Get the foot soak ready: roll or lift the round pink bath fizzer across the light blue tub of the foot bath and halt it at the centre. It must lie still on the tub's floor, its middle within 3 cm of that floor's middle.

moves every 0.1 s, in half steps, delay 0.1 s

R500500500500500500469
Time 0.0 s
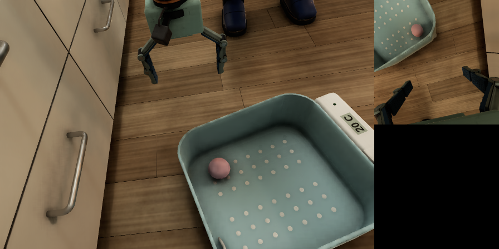C554 R482599357500600499400500493138e508448379

R507498483495498503500
R520494458490494505460
R530492434484490510460
R539494418479488512461
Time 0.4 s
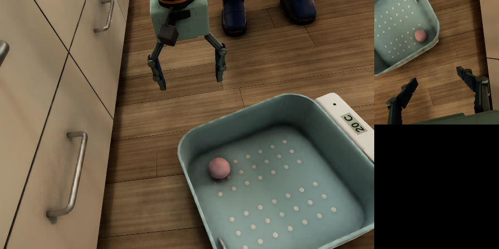C554 R485598351497600494401497491108e509447378

R543500407475486513500
R542510402473486512500
R537526411475488513500
R530540428480490510500
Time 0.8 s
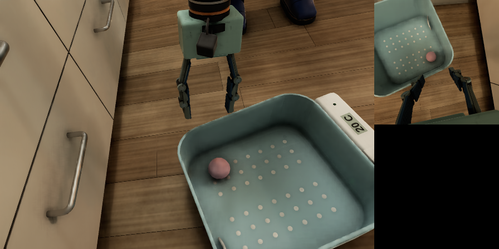C554 R494599331489596475403485482076e513448376

R519548449485492506500
R508548469
R502534486497500501500
R499514497
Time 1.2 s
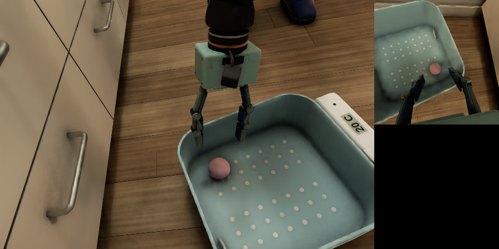C554 R498609321487594467404479479076e518462376

R498502499
hold
hold
R502506501
R502520501e497520503
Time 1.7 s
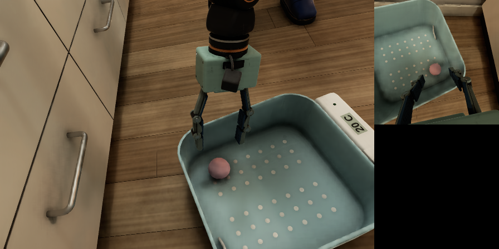C554 R497609320486593467404479480076e519464377

R500536500e497536503
R500542500e497542501
R500538500e498538499
R500526500e496524499
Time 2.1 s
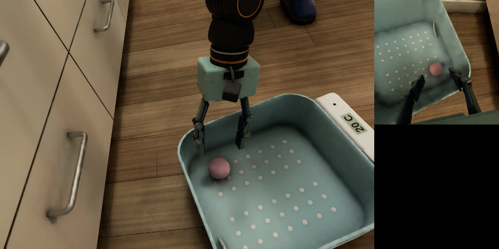C554 R497616321486593467404479480076e519471377

Re499510497
hold
hold
hold
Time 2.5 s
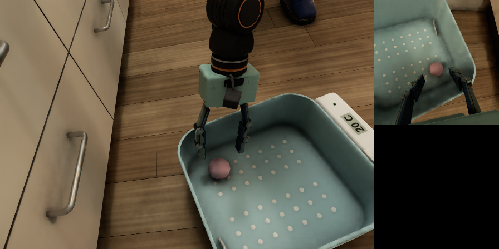C554 R497619320486593467404479480076e518474377

R500502500
R498506499
R496522494
R494538487
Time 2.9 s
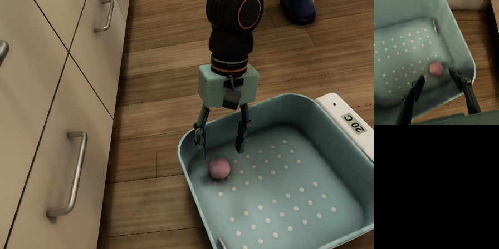C554 R497620320486593467404479480076e518474377

R494546485
R494542487
R495532490
R496520492
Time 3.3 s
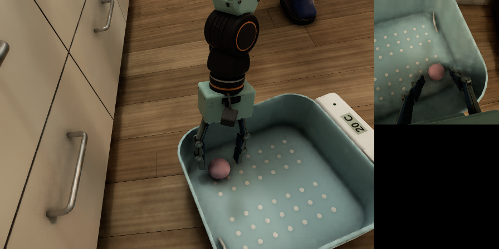C554 R496630318487594468404479480076e525489380

R499508496
R501502498
hold
R500500500498500499468
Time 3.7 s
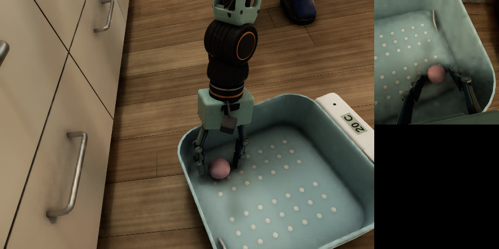C554 R496631317487594467404479480076e526491381

hold
hold
hold
hold
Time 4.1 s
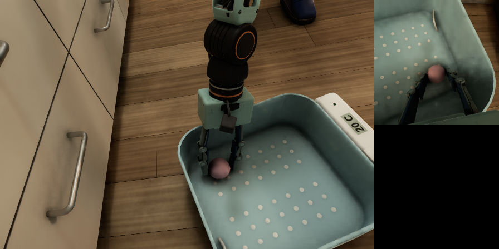C554 R496631317487593466404479480050e525491381

hold
R500496500
R503486499
R503474497
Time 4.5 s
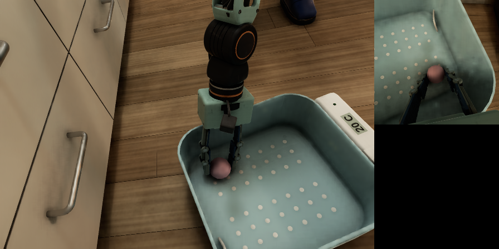C554 R496631317487593467404479480049e525491381

R511468493
R515470492
R510480495
hold
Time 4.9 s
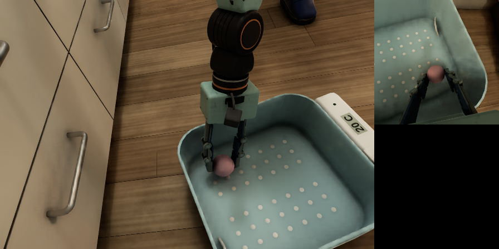C554 R498625316487593466404479480049e524483378

hold
hold
hold
R520496490
R543494478
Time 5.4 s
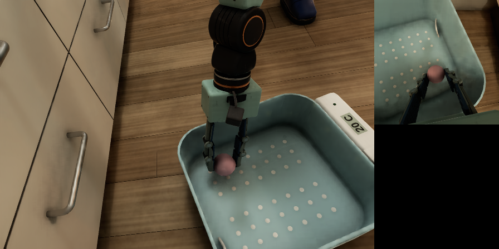C554 R498624315487593467404479480049e524482377

R561494467501500503500
R569498462
R567508463
R559518467
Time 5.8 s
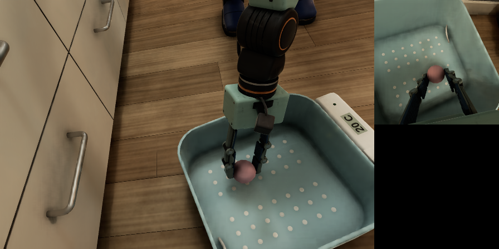C554 R510623309486593467404479480049e538483374

R546528475
R528532484
R513528492497498501500
R506520496
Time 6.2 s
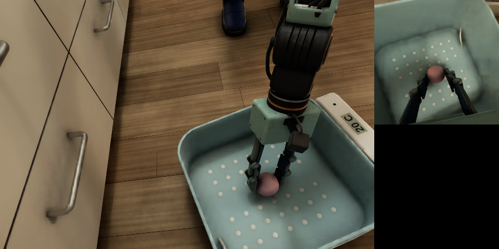C554 R520629304486594468404479480049e549495378

R503510499
hold
hold
R499500502500500500523
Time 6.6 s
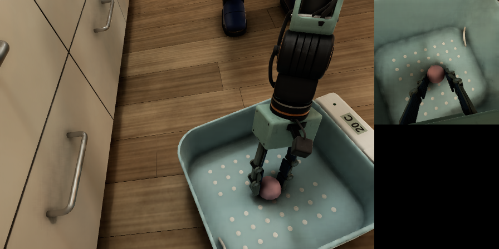C554 R521631303486593466405478479049e549499381

hold
hold
hold
hold
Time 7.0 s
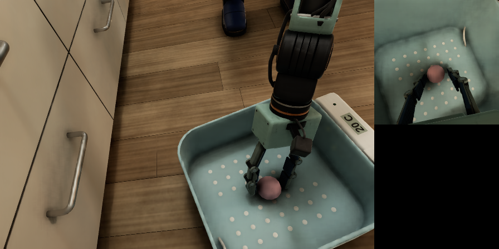C554 R521631304486593466405478479072e549499381

hold
R497496501500500500511
R498476506
R505450512500502500527
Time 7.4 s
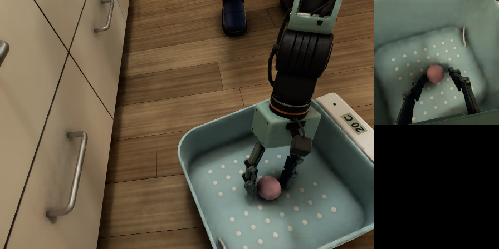C554 R521629304486593466405478479081e549495378

R510424516
R510412520503500499525
R511396518
R508394515503500499529
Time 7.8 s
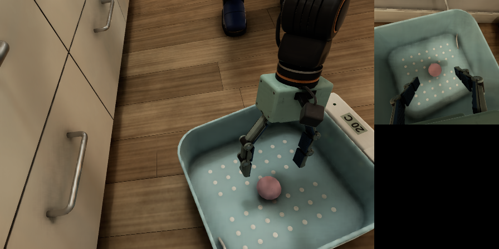C554 R523613307486593466405478480110e546474370

R505396512
R503402509502500501508
R500416506
R499434504
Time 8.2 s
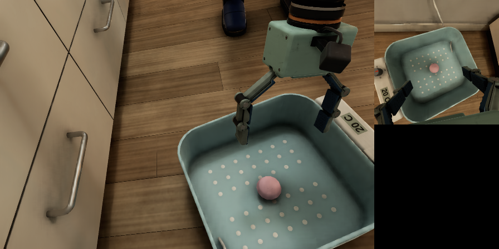C554 R524592310486593466405478479138e543449367

R499462504
hold
hold
hold
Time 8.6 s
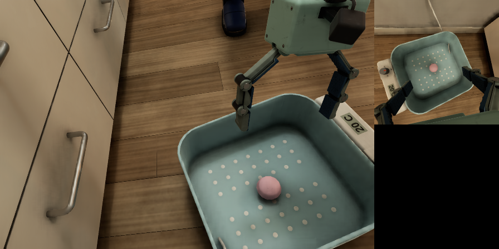C554 R524585310486593466405478479137e544440367

hold
hold
hold
hold
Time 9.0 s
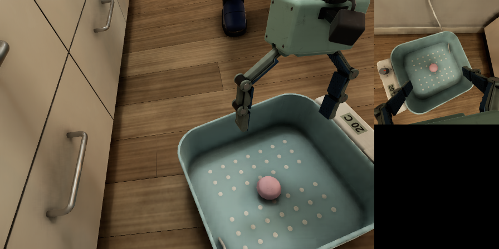C554 R524585310486593467405478479138e544440367

hold
hold
hold
hold
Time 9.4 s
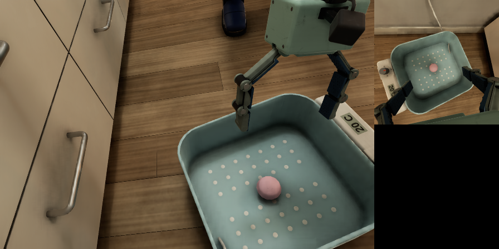C554 R524585310486593467405478479138e544440367

done
